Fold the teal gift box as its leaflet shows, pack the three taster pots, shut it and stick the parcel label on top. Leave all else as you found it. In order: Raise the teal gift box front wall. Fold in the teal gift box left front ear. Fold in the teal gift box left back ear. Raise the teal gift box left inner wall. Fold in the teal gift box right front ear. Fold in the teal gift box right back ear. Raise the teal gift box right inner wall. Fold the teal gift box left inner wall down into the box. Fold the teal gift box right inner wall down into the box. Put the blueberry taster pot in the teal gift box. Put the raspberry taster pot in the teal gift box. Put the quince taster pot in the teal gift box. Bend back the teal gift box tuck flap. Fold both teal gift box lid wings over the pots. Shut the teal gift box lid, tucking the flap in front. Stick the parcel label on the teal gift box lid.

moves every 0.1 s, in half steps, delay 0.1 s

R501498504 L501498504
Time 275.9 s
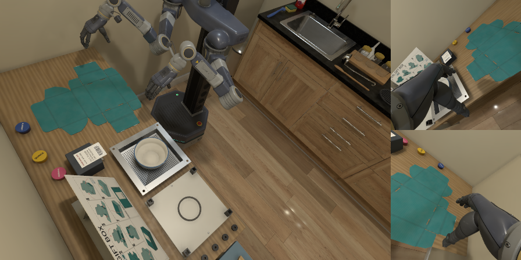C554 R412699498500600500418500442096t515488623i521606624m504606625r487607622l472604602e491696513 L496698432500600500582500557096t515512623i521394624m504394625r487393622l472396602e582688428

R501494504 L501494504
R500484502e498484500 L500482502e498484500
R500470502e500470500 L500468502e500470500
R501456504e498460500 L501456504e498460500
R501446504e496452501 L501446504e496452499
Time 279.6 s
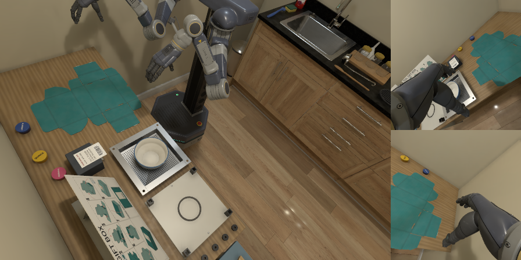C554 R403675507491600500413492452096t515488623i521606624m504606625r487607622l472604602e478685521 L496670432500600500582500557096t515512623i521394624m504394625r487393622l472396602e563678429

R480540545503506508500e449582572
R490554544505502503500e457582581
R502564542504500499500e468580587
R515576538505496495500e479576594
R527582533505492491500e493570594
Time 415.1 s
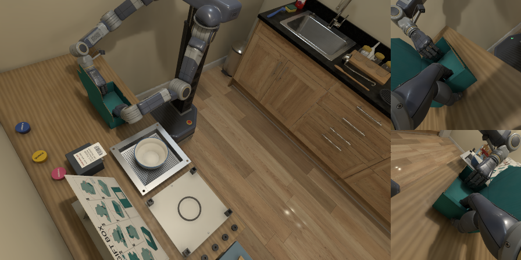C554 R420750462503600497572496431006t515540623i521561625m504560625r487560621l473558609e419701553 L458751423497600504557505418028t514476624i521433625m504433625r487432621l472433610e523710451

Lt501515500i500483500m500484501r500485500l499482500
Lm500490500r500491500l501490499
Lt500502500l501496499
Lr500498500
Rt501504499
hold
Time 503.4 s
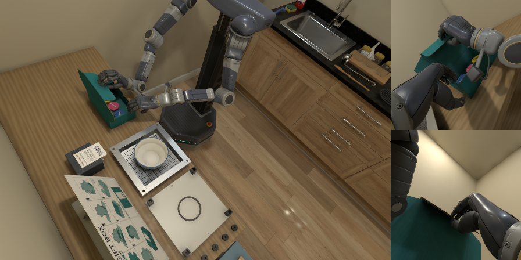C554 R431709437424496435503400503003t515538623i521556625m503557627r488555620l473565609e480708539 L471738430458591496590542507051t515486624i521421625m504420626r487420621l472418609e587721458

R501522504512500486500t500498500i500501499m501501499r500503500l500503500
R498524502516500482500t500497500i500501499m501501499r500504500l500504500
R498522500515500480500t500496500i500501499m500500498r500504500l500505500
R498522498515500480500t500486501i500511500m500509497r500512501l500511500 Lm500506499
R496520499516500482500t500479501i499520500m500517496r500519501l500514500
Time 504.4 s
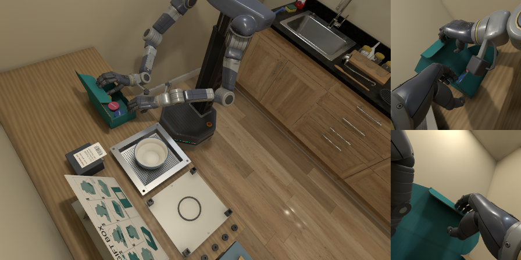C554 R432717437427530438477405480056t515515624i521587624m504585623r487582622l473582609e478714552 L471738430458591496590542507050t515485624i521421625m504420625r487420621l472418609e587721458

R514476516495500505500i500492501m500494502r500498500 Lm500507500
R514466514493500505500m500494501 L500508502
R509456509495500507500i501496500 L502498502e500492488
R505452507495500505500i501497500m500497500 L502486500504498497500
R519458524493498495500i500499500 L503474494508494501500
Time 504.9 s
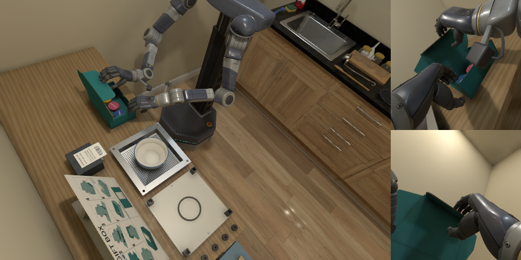C554 R435708440426524437482403485049t515515624i521578625m504578625r487580622l473582609e477716555 L471737430459591497591541508047t515485624i521421625m504426625r487420621l472418609e587721457

R534468544492496485500 L504466487515490506500m500498500
R528476555491496479500m500501500e517526548 L505464481519484509500m500495500
R511482553490496475500i500501500 L507466475524480511500
R490490548488496471500 L506468471526478513500
R474496546487496467500 L504470471528478512500m500499500
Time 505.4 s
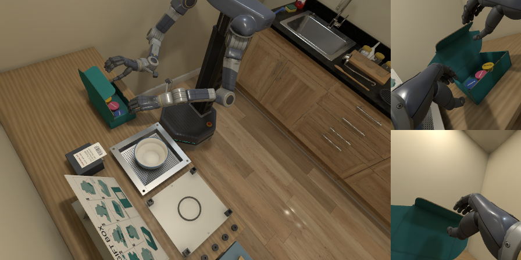C554 R439702453435533432462408492049t515515624i521579625m504579625r487580622l473582609e482722568 L472728424450586507584546530049t515485624i521421625m504422625r487420621l472418609e587721457

R466498545487494467500 L504470473526480513500
R466496545487494467500 L506468473526480513500
R466496547487496465500 L506468473526480513500
R468498547487496465500 L502470473526480511500
R466498545487494467500e502502528 L500474472526478511500
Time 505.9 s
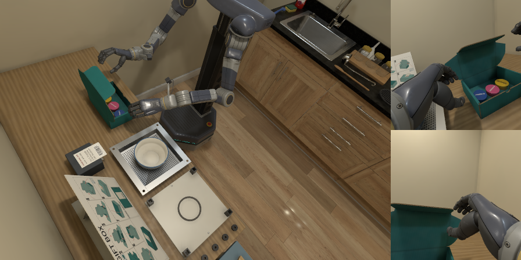C554 R430702465451543424434425500049t515515624i521579625m504579625r487580622l473582609e487726577 L473719416438577518570543557049t515485624i521421625m504421625r487420621l472418609e586721458

R466498543487494467500 L498476472526478513500
R461500540487494467500 L496476472526480513500
R456500532487494467500 L496476470526480513500
R451502525487494465500 L496478470526478513500
R446504520489494465500 L496478472526478513500
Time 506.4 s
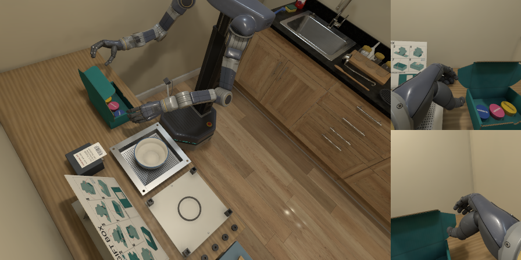C554 R419702474470546416414449503049t515515624i521579625m504579625r487580622l473582609e483724583 L471713408426563522551533579049t515485624i521421625m504421625r487420621l472418609e582721458

R444504518489494465500e446464520 L494476473526478513500
R444506516487494465500e444460522 L494476473526478513500
R444506516487496465500e446458522 L496478474526480513500
R447506511489496467500 L494480475526480513500
R458508500490494469500 L483488482524480511500
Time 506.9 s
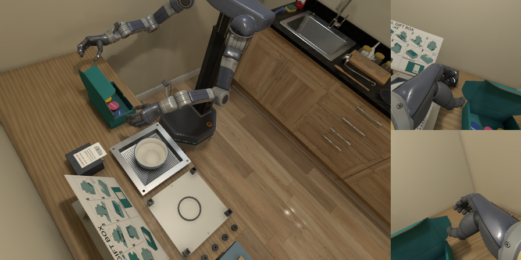C554 R404704477489543410402480502049t515515624i521579625m504579625r487580622l473582609e469713589 L469706400415548520531515594049t515485624i521421625m504421625r487420621l472418609e578720457

R468514484490496473500 L472498490524482511500
R483518464491496477500 L460510502521482509500
R495520452491496481500 L455518508517484508500
R502512469496500488500 L471514508511490507500
R503502492 L492504503e496496499
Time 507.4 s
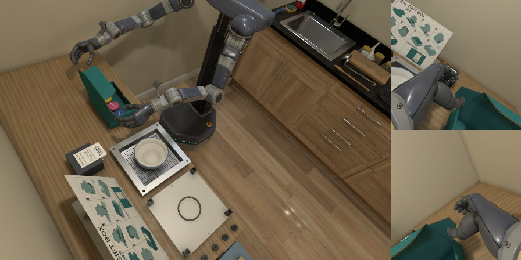C554 R399709468500537407400500499049t515515624i521579625m504579625r487580622l473582609e462708584 L459708399409538515516500599049t515485624i521421625m504421625r487420621l472418609e570720460

R504496501500500500500
hold
hold
hold
hold
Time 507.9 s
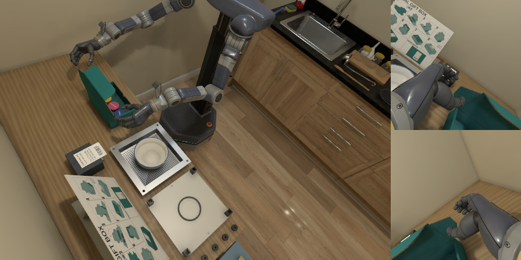C554 R400708468501537407400500499049t515515624i521579625m504579625r487580622l473582609e462707584 L459708399408538515516500599049t515485624i521421625m504421625r487420621l472418609e570720459

R504506483t500505500i500495500m500495500r500495500l499496500 L484506504t500495500i500505500m500505500r500505500l500506500
R505514463 L467512509
R506518455t500505500i500495500m500495500r500495500l500496500 L461516509t500495500i500505500m500505500r500505500l500505500
R503516461t500504500i500495500m500495500r500495500l500495500 L465516509t500496500i500505500m500505500r500505500l500505500
R503508477t500504500i500495500m500495500r500495500l500495500 L481510507t500496500i500505500m500505500r500505500l500505500
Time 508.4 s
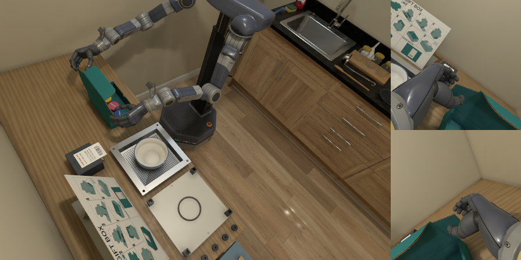C554 R400712460501538407400500499037t515521624i521572625m504572625r487573622l473576609e463708576 L451712401409538515516500599037t515480624i521428625m504428625r487427622l473426609e565718459

R503500495t500504500i500496500m500495500r500494500l500495500 Lt500496500i500505500m500505500r500505500l500505500
Rt500504500i500496500m500495500r500495500l500495500 L502496502500500500500t500496500i500505500m500505500r500505500l500505500
Rt500504500i500496500m500495500r500494500l500495500 Lt500496500i500505500m500505500r500505500l500505500
Rt500505500i500496500m500495500r500494500l500495500 Lt500496500i500505500m500505500r500502500l500505500
Rt500505500i500495500m500495500r500497500l500495500 Lt500496500i500505500m500505500r500499500l500505500
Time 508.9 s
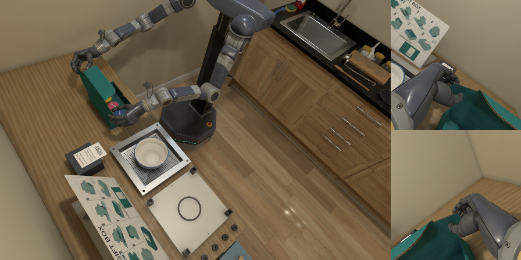C554 R400712459500537407400500499023t515527625i521566625m504564625r487565622l472568609e463708575 L450712401409538515516500599023t515474624i521436625m504436625r487433622l473434609e565718459

Rt500505500i500495500m500495500r500501500l500495500 Lt500495500i500505500m500505500l500505500
Rt500505500i500495500m500495500l500495500 L503498504t500495500i500505500m500505500l500505500
R508498501500502500500t500505500i500495500m500495500l500495500e500502498 L505498505t500495500i500505500m500505500l500505500
R513498504500504500500t500505500i500495500m500495500l500495500e506508499 L507498509500498500500t499495500i500506500m501500500l500505500
R515498508500504500500t500505500i500495500m500499500l500495500 L510498511500496498500t499495500i500506500m500499500l500505500
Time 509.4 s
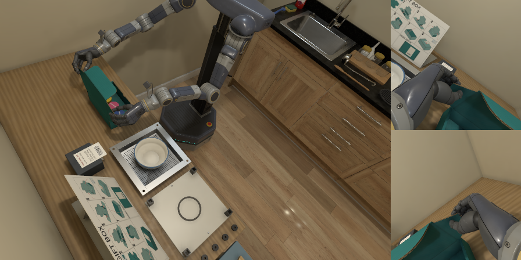C554 R401712459499538407400500501008t515534625i521558625m504557626r487566622l472560609e464709575 L450712402409538514516500599009t515466624i521444626m504442626r487432622l473442609e565719460

R515498508500504500500t500499500i500495500l500494500 L510498513500496498500t500495500i500506500l500505500
R515498506502504500500i500495500l500495500 L508498513500496500500t500499499i500502499m500501499l500504500
R515498504502504500500t500506498i500498499m500496498r500498499l500496500 L508500513500496500500t501494498i499505498m500503499r500501500
R515498504500504500500t501514496i500497498m500495498 L508500513t502488496i499509496m500504499r500502499
R515500506500504500500t502516495i500496498m500495498r500497499 L506500511500496498500t504480492i499509495m500505498r500503499
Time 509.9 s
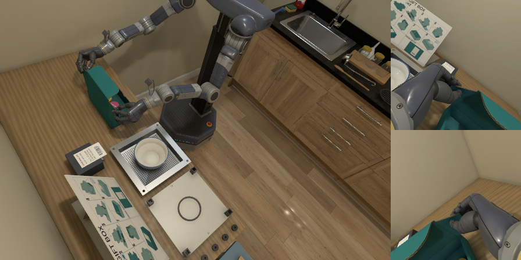C554 R405712461496539408400500505003t514537624i521552625m504557626r487566622l472553609e467712575 L452712405408539511512500599004t514465624i521449626m504443625r487433621l473448609e566721463

Rt503515495i499495498m500494497 L503498508t504480492
Rt503514495i499494497m500492497 L503498504t503480493i499508496m500504498l500502500
Rt503516494i499493497r501496499 Lt503489497i500506498m500505498
Lt503488497i500508498m501506498
Lt504486495i500509496m501507497
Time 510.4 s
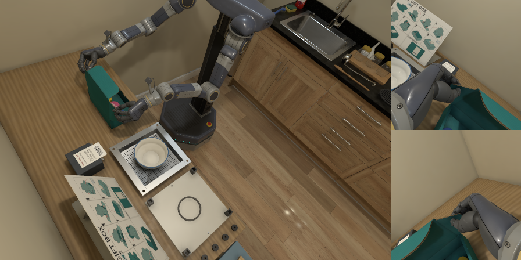C554 R406712461495539408400500506000t514539624i520552624m504557626r488565621l472552609e468713575 L453712405409539510511500599000t514461624i521448626m504443625r487434621l473449609e566722464

Lt504484494i499510496
Lt503486495i499508496
R501500504 Lt503485494i498509496
Lt503484494r500501500
Lt504484494m500507497
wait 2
R509500507 L505500509
R517500510 L507500519
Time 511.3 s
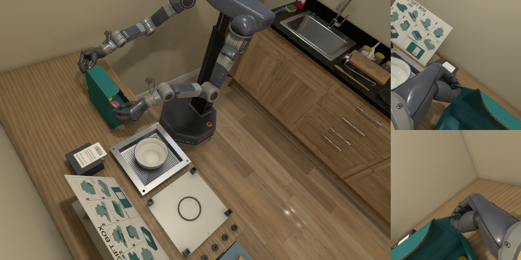C554 R406713461495539408400500505000t515539624i520552624m504556626r488564621l472552609e469714575 L453712406409539510511500599000t514461624i520449625m504443625r487435621l473449609e566722465

R525500505502508500500t503515495i500495498m501492496 L506498527500494498500t504486495i500509497
R530498498504516499500 L502498532499486496500
R535498491506520499500 L495498537499480496500
R536498485504524499500t502512496i499492497 L489496540499476496500
R535496477504526497500e512500456 L483496539501476496500t504489496i499512495r500501500
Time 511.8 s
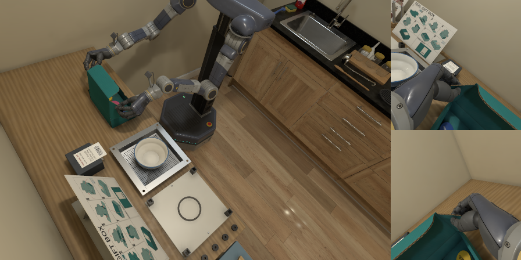C554 R412713462481542412402499521000t516541623i521554625m505555625r488562621l472552609e475719570 L454712412410543496496500600000t515459623i521447626m504445624r487435621l473449609e563725472

R535496475504524497500e504492455 L481496537502476498500
R533500477500520500500i500490496m500496498 L485500536500480498500
R534504485498516500500 L489504538498484500500t501487495i499512495m500502499r500501500
R537510491500510500500t500513495i500492497m500498499 L499508536500490500500
R538516497 L505514536500496500500
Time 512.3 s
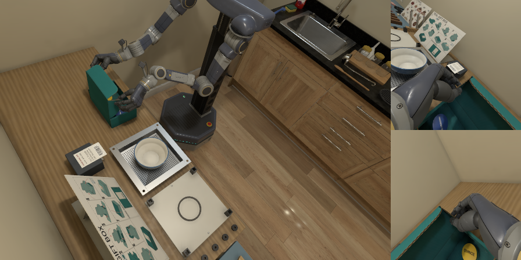C554 R418713459464544417408500540000t517540624i521556626m505554624r488562621l472552609e478719562 L452713419413544479477500597000t517460624i521444627m504447624r487437621l473449609e559725478

R537522503498498500500t499512495m500496498 L511520533500500502500
R535528507496496501500 L515526532501504504500
R531532508496496501500 L514532530499504504500t500487495m500502499r500501500
R529534508496496501500t498511496i499488496 L514534526499504504500
R525536509494496501500 L513536522501504504500
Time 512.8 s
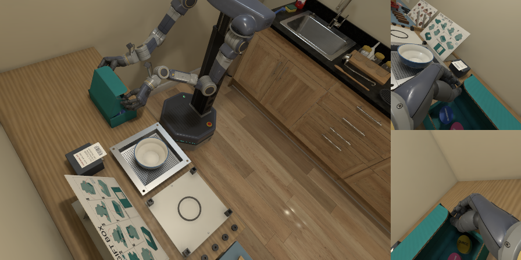C554 R425720464462540417409500541001t517540624i521558626m504555625r488562621l472552609e485724567 L458719425411540477475500597000t516460624i521444627m504446624r487438621l473449609e566729483

R523536509494496501500 L513536520499504506500
R517536508494496501500 L510536517499504506500t499488495r500501500
R513534506496496503500 L508534511501504504500
R508524503496496503500i499487495e510506515 L505524505501504504500
R504512501496496501500 L505512503
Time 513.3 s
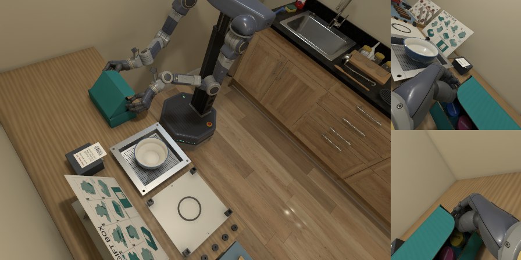C554 R428727467462535414409499540001t515540624i521556626m504555625r488562621l472552609e492728573 L462727427409535478476500597000t515461624i521445626m504446624r487439621l473449609e573731488

R504506499 L501506504500502502500
Li499515494m501501499
R504502497t501513495i499488495m500497499
hold
R502498500500500500500
Lt501486495i499513495
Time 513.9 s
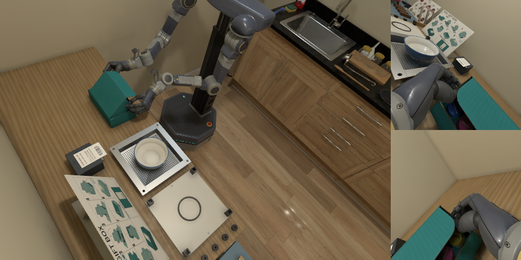C554 R428728468462534414408500540001t515539624i521555625m504554625r488562621l472552609e493728573 L462727427409534478476500597000t515462624i521446626m505447623r487439621l473449609e574732488

R502500500
hold
R500498502500500500500
Li498514495m499500501
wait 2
Rm500498499
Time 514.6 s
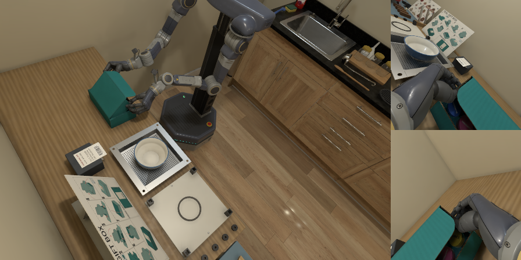C554 R428728468461534414409499541000t515539624i521555625m504554625r488562621l472552609e493728573 L462727427409534478476500597001t515462624i522446626m504446624r487439621l473449609e574732488

R502500500500498500500t501506498i499495498m500499500
R504502497500496500500t500499500i500501500m500501500
R506502497500496498500t500498500i500502500m500502500r500502500l500502500
Rt500497500i500502500m500503500r500504500l500504500
Rt500496500i500503500m500504500r500505500l500505500
Rt500492500i500508499m500509500r500509500l500512500
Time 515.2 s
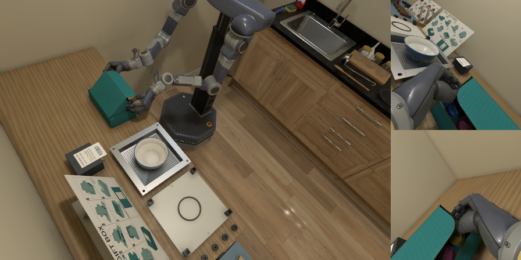C554 R428728467463534414408500539008t515535624i521560626m504558625r488566621l473556609e493728574 L462727427409534478476500597001t515462624i522446627m504446624r487439621l473449609e574732488

Rt500484500i500517499m500513500r500512501l499516500
Rt500481500i500522499m500517500r500518501l499518501
Ri500513500m500515500r500512500l500513500
Rr500504500l501510499
Ri500499501r500497500
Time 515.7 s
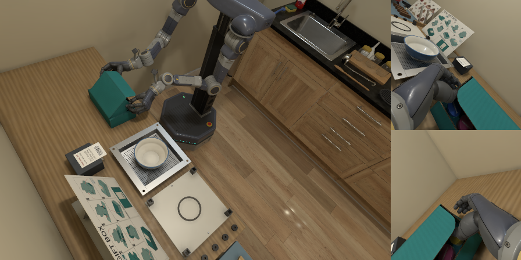C554 R429728467463534413408500539050t515515624i521581625m504579625r488584621l472579610e493728573 L462727427409534478476500597001t515462624i522446627m504446624r487439621l473449609e574732488

hold
hold
Rm500500501
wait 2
R501498504
R503498506
R506494515
R512488529
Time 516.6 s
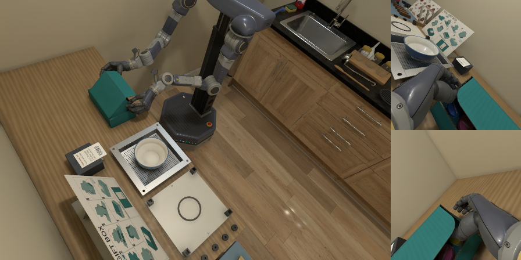C554 R429728468463534413408500539051t515514624i521580626m504580626r488581622l473582609e494729575 L462727427409534478476500597001t515462624i522446626m504446624r487439621l473449609e574732488

R517484538 Lt500487496i498515494
R520482546
R520480546504498501500 Lm501501499
R516478542508494503500
R511478535516488502500
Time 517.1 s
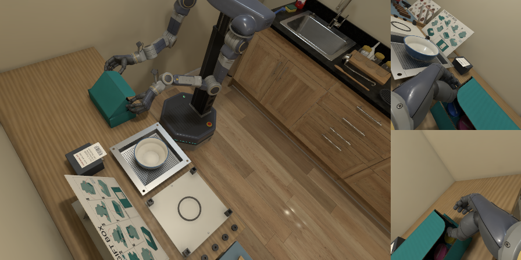C554 R433723479464536414408499538051t515514624i521580626m504580626r488581622l473582609e506732581 L462727427409534478476500597001t515462624i521446626m504447624r487439621l473449609e574732488

R506476527523482503500
R503476524527478504500
R503476524529478506500
R505474520529478506500e465492509
R504474514529478506500
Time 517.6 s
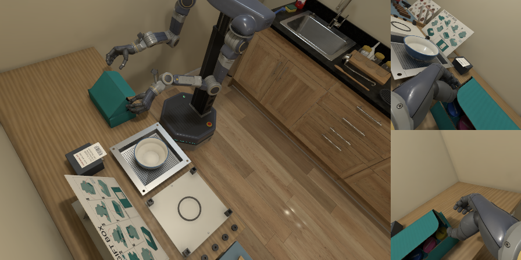C554 R435717486477554419403489519051t515514624i521580626m504580626r488581622l473582609e504732584 L462727427409534478476500597001t515462624i521446626m505447624r487439621l473449609e574732488

R504472499531478506500
R509472481531478504500 Lt501487495i499516493
R512470468529478504500
R511468462529478506500
R511468460529478506500
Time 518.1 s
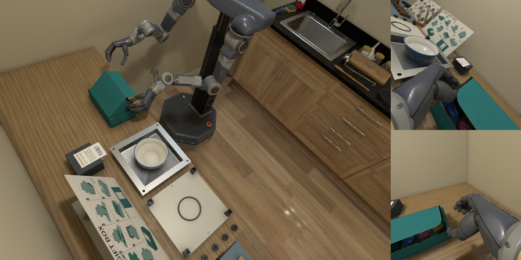C554 R438711483490575434402482494051t515514624i521580626m504580626r488581622l473582609e481723579 L462727427409534478476500597000t515462624i520447626m505447623r487439621l473449609e574732488

R511470460529480504500
R510472458529480504500
R510474454529478504500
R510478452529478504500
R509484448527478506500e460434443
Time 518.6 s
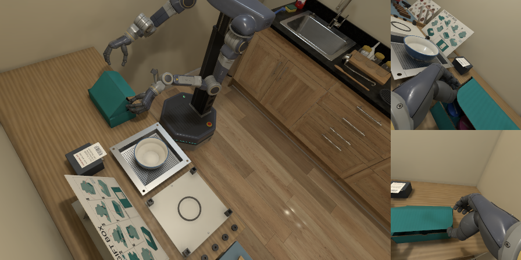C554 R440704471498590457406483469051t515514624i521580626m504580626r488581622l473582609e464706565 L462727427409534478476500597000t515462624i520447626m505447623r487439621l473449609e574732488

R508490444527478506500
R508494442529478504500
R508496442529480504500
R506498445527480504500
R506508457521482505500
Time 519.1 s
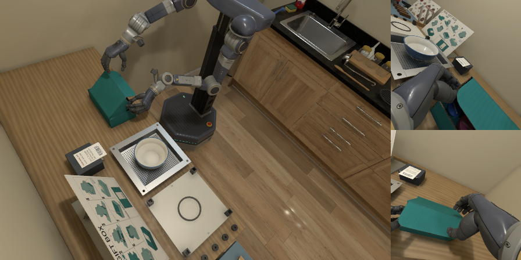C554 R442702456500599483416491447051t515514624i521580626m504580626r488581622l473582609e459690547 L462727427409534478476500597000t515462624i520447626m505447623r487439621l473449609e574732488

R504522471515488504500
R502536486512492502500
R499544496508494503500
R500546500503494504500
R500540500497496508500e502520514
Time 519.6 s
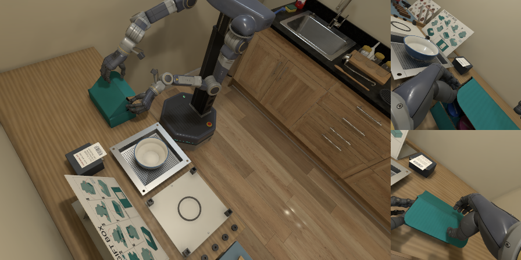C554 R443711451498600496422496438051t515514624i521580626m504580626r488581622l473582609e462690544 L462727427409534478476500597001t515463624i520447626m505447623r487439621l473449609e574732488

R500526502
R500512502 Lt500486496
hold
Rt501499501
Lt500487495i500514494
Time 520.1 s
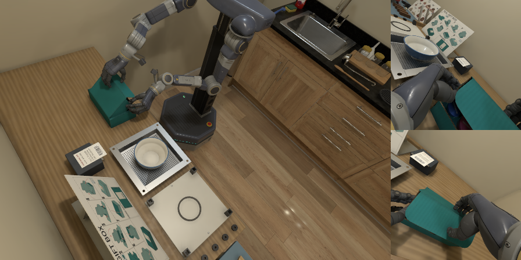C554 R443716450495600495423493437051t515514624i521580626m504580626r488581622l473582609e462691545 L462727427409534478476500597001t514463625i520447626m505447623r487439621l473449609e574732488

L500500502t500494498i500507498
Lt500501500i499500500
Lt500502500i500499500m500498500r500498500l500498500
Lt500503500i500497500m500496500r500496500l500496500
Lt500504500i500497499m500495500r500495500l500495500
Rt501501500 Lt500509500i500492499m500491501r500491500l500490500
Lt501512499i500487499m500490501r500491501l500487500
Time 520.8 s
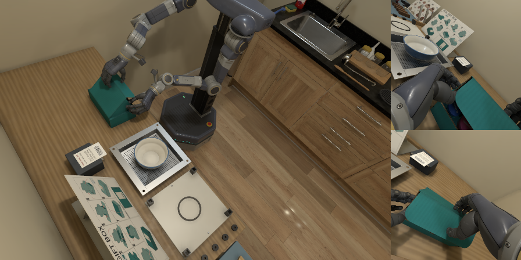C554 R443716451495600495423493437052t515513625i521580626m504580626r488581622l473582609e462691545 L462728427409535479477500597012t514468624i520441625m505441624r487432621l473443609e574732488

Lt502511499i501490500m500492501r500496501l500490500
Rt500501500 Lt502508500i501496500r500502500l500492500
Rt500501499 Lm499498501r500505500
hold
L502496502t502500500
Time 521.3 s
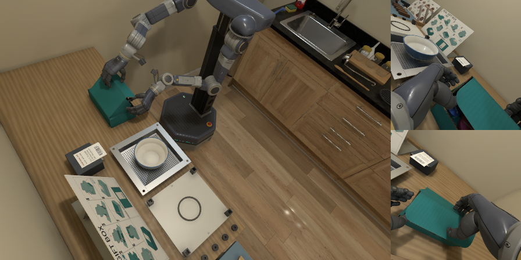C554 R443716450495600495423493437051t515514624i521580626m504580626r488581622l473582609e462691545 L462728427409534479477500597032t514479624i521432625m504432625r487432622l473430609e574732488

hold
Lt502498500
L508496503
L517492506t502498501
R501502504499500504500t501501501 L531486508500500500500t501498501
R497506505495500507500 L544482510
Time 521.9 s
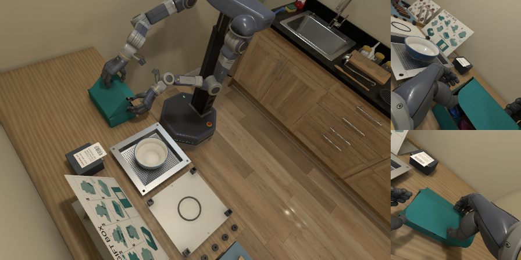C554 R443716451494600495423492437051t515514624i521580626m504580626r488581622l473582609e462692545 L465726428409534479477500597029t516476624i521433625m504432625r487432622l473430609e577732490

R497508505493500507500 L550482511498502500500
R498506502495500507500 L548482512496504499500t500499500
R498506502497500506500t499500500 L541486506493508493500
R500508502495500507500 L534494499486512490500t499499500
R501514504491500511500 L530496496480516489500
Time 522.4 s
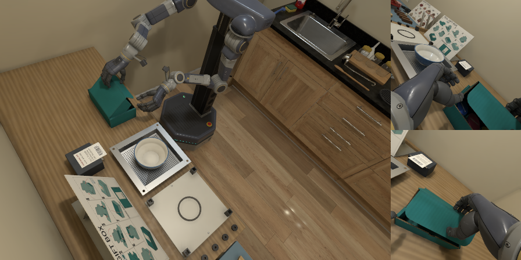C554 R442717451488599490424485437051t516514625i521580626m504580626r488581622l473582609e462695548 L477722430409537481482505598027t516475625i521433625m504432625r487432622l473430609e586734497

R503524506488500516500t499500500 L526498496478520487500
R505530505486500516500i499500500 L523496495476522485500
R505534505486500516500t498501500 L523496495476522485500
R503534504488500516500m500500499 L523498495476520485500
R503532504490500514500 L523498493476520485500
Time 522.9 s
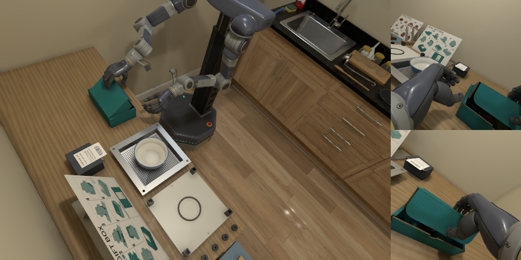C554 R442724451475595479427467440052t515513625i520580626m504580626r488581622l473582609e465704555 L484722429411545490503527596027t515474625i521433625m504432625r487432622l473430609e591733502

R503526504493500509500i500500499e506516515 L522498495476522485500
R502522502m500499500 L522496495476522485500
R500518502 L516496498480516489500
R503516504501500496500t501505499i501498500r499495500l500495500
R505512505509500489500t501509499i500496500
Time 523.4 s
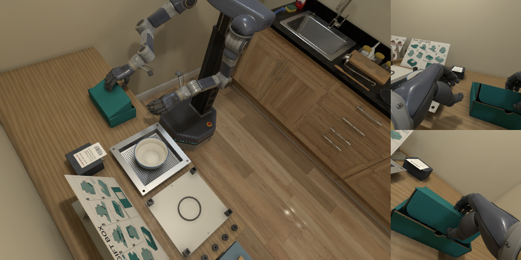C554 R443729451470592475429461441054t514512625i520580625m504581625r488580622l473582609e466706557 L489722428416554494523544587027t515474625i521433625m504432625r487432622l473430609e591733504

R507508509516500482500r500496500 L500500502
R510506511517500477500m500497500
R512508511517500477500t500504500m500497500
R516512512517500479500t500501500i500498500
R514514510517500479500r500504500l500505500
